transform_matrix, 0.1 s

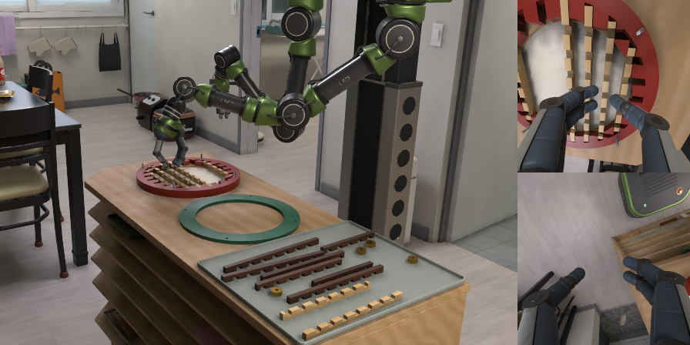R 219 -521 968, 0 0 -100, 27 96 0, 54, tips 0 -36 145, 12 35 147, -12 35 147. L 613 -194 917, -8 1 -100, 100 -2 -8, 16, tips 0 17 145, 12 -16 146, -12 -16 146. Base. Camera 1503 1486 1527, -56 -76 -32, -81 58 3
right matrix: -0.963 0.270 0.000 0.219 0.270 0.963 0.003 -0.521 0.000 0.003 -1.000 0.968; gripper: 0.054; thumb: 0.000 -0.036 0.145; index: 0.012 0.035 0.147; middle: -0.012 0.035 0.147
left matrix: 0.025 0.997 -0.077 0.613 1.000 -0.024 0.013 -0.194 0.011 -0.077 -0.997 0.917; gripper: 0.016; thumb: 0.000 0.017 0.145; index: 0.012 -0.016 0.146; middle: -0.012 -0.016 0.146
base: 0.000 0.000 0.000

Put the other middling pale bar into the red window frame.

right matrix: -0.963 0.270 0.000 0.219 0.270 0.963 0.001 -0.521 0.000 0.001 -1.000 0.968; index: 0.012 0.035 0.146; middle: -0.012 0.035 0.146
left matrix: 0.025 0.997 -0.078 0.613 1.000 -0.024 0.014 -0.194 0.012 -0.078 -0.997 0.919; middle: -0.012 -0.015 0.146
